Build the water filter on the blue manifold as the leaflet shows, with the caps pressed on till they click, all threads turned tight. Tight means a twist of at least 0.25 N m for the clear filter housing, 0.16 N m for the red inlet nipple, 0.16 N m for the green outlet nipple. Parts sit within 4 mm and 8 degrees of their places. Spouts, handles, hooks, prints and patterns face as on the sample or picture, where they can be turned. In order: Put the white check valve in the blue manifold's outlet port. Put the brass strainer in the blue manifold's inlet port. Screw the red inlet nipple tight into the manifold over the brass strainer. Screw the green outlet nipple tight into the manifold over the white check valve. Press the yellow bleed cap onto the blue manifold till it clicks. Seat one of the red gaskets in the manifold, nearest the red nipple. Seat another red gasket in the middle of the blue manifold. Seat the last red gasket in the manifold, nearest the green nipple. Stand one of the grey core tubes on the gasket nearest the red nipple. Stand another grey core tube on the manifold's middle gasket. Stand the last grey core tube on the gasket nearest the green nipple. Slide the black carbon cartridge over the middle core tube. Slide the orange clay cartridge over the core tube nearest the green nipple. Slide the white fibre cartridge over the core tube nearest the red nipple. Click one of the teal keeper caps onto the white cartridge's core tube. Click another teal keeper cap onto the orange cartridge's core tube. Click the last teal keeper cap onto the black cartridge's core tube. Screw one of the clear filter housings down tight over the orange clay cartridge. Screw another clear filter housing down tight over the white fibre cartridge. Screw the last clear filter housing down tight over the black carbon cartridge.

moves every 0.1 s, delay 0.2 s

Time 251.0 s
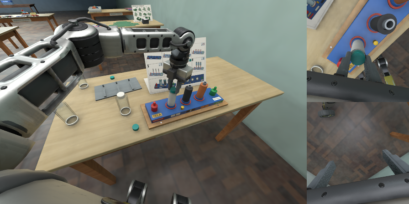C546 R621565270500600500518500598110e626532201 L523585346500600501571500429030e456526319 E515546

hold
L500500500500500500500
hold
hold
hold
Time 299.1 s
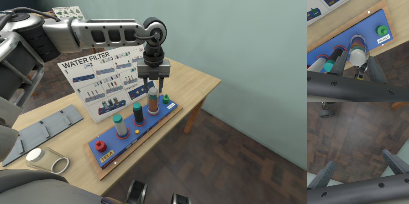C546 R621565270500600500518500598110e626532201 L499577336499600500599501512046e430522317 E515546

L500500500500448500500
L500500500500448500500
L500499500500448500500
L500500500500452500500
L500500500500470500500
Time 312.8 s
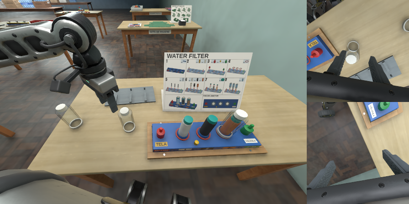C546 R621565270500600500518500598110e626532201 L459573311500600500421500561053e390528294 E515546

L453504509500463500500
L454504509500462500500
L455504509500462500500
L455504509500462501500
L454504509500463501500
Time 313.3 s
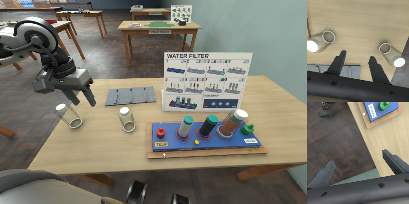C546 R621565270500600500518500598110e626532201 L432575316500600500400500495053e375532270 E515546

L453504509500465500500
L454506509500469500500
L463509507500479500500
L476510505500488500500e497503492
L488506502500495501500e498503497
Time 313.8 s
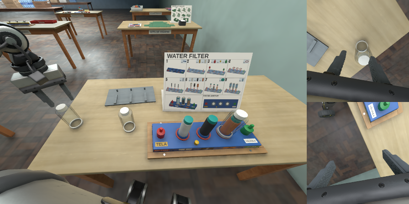C546 R621565270500600500518500598110e626532201 L407578321500600500423500436053e372533258 E515546

Le499501499
hold
hold
hold
hold
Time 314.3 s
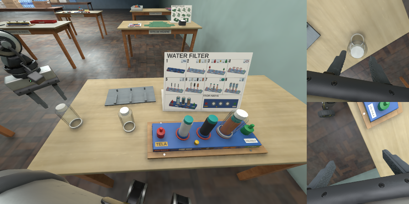C546 R621565270500600500518500598110e626532201 L402580322500600500428500431053e372533257 E515546

L501500501
hold
L501500500
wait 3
L499508500
L499516500
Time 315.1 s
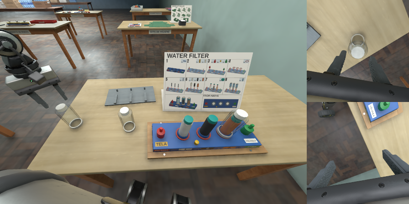C546 R621565270500600500518500598110e626532201 L403580322500600500427500431053e372533258 E515546

L500519500
L500517500
L500511500
hold
hold
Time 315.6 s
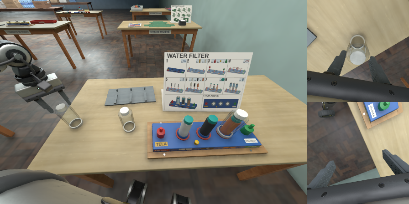C546 R621565270500600500518500598110e626532201 L403588322500600500427500431053e372533257 E515546

hold
L500500500500500500473
hold
hold
hold
L501495500500499500500
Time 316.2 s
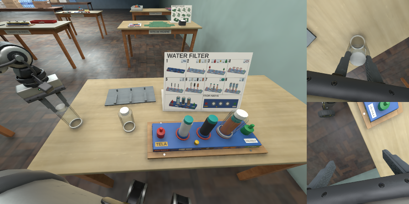C546 R621565270500600500518500598110e626532201 L403588322500600500427500431034e372533257 E515546

L503486500500498500500
L512476499500493500490
L526470496500484500500
L539468495500476500500
L547468494500470500500
L549470493500466500500
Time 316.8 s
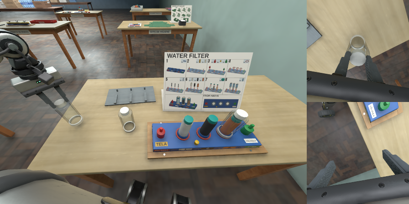C546 R621565270500600500518500598110e626532201 L411577321500600500440500420034e373533262 E515546

L548472493500463499500
Re500499500 L545473493500462499500e514489534
L543474494500462500500e517485534
L541475494500462500500
L540477494500462500500
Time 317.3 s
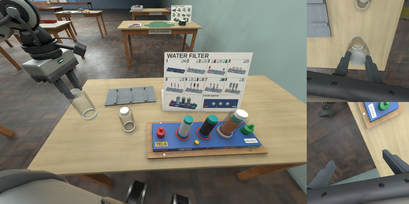C546 R621565270500600500518500598110e626532201 L436562317500600500502500400034e380528281 E515546

L541479495500462499500
L542484494500462499500
L543489494500462500500
L544493494500462500500e532480525
L544495494500462500500e533479522
